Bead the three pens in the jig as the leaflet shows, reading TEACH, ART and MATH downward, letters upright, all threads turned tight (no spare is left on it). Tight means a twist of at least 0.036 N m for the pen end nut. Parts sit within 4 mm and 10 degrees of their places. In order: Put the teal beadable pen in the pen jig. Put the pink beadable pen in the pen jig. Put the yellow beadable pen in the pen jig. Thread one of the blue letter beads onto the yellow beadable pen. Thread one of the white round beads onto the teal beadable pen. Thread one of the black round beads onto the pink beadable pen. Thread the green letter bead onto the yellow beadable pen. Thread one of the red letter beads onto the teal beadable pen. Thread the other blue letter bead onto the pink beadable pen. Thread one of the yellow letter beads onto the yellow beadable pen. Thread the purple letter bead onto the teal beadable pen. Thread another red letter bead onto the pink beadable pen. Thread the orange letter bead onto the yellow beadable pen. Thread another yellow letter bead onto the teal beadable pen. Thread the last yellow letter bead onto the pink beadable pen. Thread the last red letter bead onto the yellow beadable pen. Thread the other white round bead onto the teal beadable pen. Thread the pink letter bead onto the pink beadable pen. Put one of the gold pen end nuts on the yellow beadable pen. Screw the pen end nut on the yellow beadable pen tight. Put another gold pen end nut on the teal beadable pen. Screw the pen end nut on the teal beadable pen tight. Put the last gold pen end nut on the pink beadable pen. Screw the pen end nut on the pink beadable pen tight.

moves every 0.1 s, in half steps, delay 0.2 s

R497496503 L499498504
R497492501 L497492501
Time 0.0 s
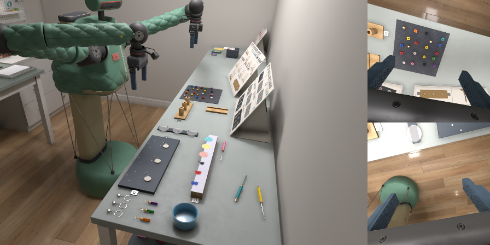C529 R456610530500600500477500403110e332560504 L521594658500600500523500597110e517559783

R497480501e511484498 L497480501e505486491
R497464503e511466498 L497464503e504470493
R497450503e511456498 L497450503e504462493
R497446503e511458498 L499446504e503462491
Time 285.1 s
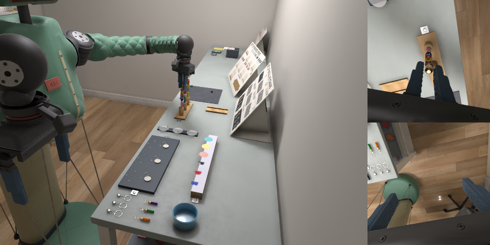C529 R438588346500600500477500403110e315537320 L504627566500600500420500560019e449600675

L497498501500390500500
L497498501500388500500e506498496
L497498501501390498500
L497498501501390498500
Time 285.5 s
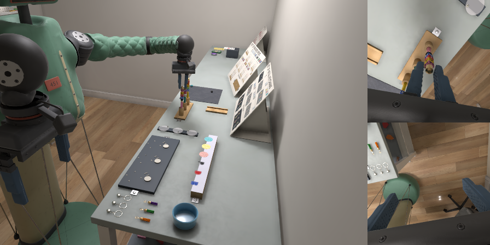C529 R438588346500600500477500403110e315537320 L505627566499600500405499470019e449600675

L497498501500388500500
L499496502500388500500
L499498502500390500500
L497498501500390500500
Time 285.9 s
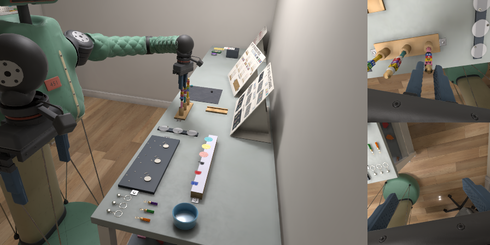C529 R438588346500600500477500403110e315537320 L504627566499600500449500414019e449600675

L497498501500388500500
L497498501501390498500
L499498502501388498500e506500496
L499498502500388500500
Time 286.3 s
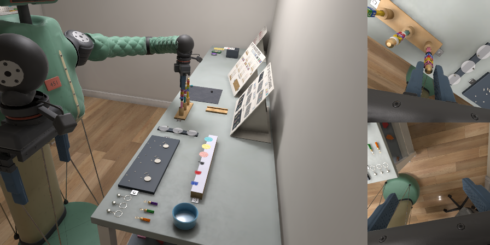C529 R438588346500600500477500403110e315537320 L504627566500600500539500408019e449601675

L499498502500388500500
L497498501500388500500
L497498501500398500500
L497498503500434500500
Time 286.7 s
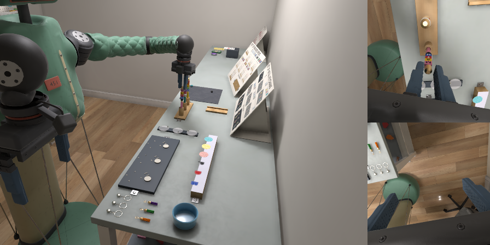C529 R438588346500600500477500403110e315537320 L505627566500600500594500467019e449600675

hold
hold
hold
L499498502500500500494
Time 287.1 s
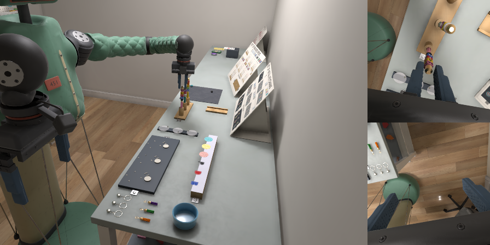C529 R438588346500600500477500403110e315537320 L504627566500600500600500496019e449600675

hold
L497498501500500500494
L497498501500500500496
hold
L499498502500500500497
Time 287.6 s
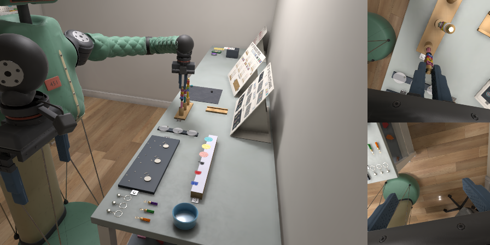C529 R438588346500600500477500403110e315537320 L504627566500600500600500496012e449601675

L499498502500526500497
L497498501500570500497
L497498501500600500497e504496499
L497498501500608500504
L497498501499610502500
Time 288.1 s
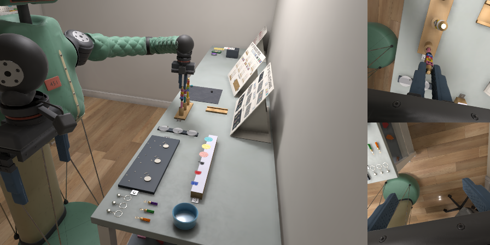C529 R438588346500600500477500403110e315537320 L505627566500600501596500472012e449601675

L499498502499610502500
L499498502498610499500
L497498501498610499500
L497498501500610500500
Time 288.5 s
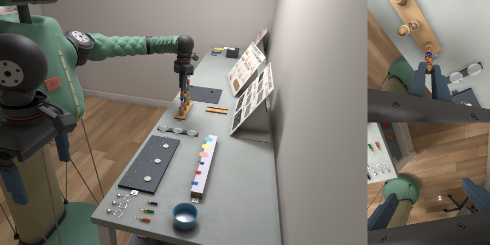C529 R438588346500600500477500403110e315537320 L505627566499600500534501406012e449600675

L497498501500610500500
L497498501500612500500
L499496502498610499500
L499496502498610499500e503498499
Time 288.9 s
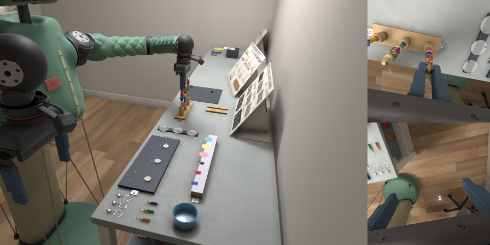C529 R438588346500600500477500403110e315537320 L504627566500600500453500412012e449600675

L497498503500612500500
L497498501500612500500
L499498502500610500500
L499498502500612500500
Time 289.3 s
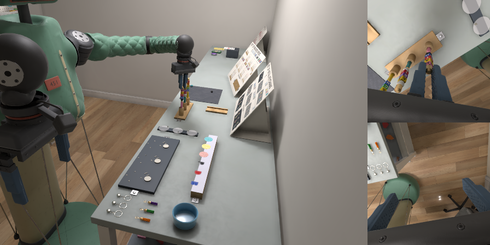C529 R438588346500600500477500403110e315537320 L504627566500600500403500474012e449600675

L497498501500612500500
L497498501500612500500
L499498502500612500500e504500499
L499498502500610500500
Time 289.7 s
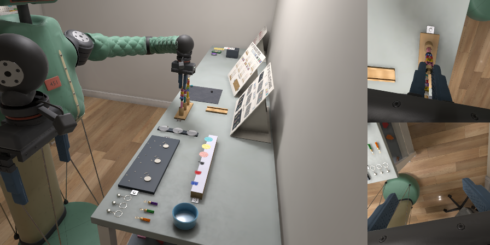C529 R438588346500600500477500403110e315537320 L504627566500600500411500546012e449600675

L499498502500610500500
L497498501500612500500
L497498503500610500500
L499498504500612500500
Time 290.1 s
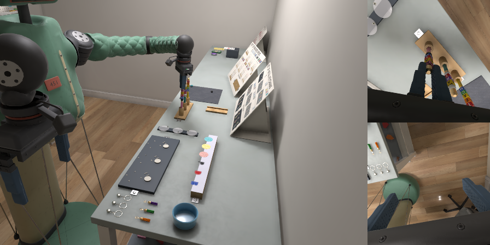C529 R438588346500600500477500403110e315537320 L505627566500600500475500597012e449600675

L499496502500612500500
L497496501500586500510
L497498501500544500507
hold
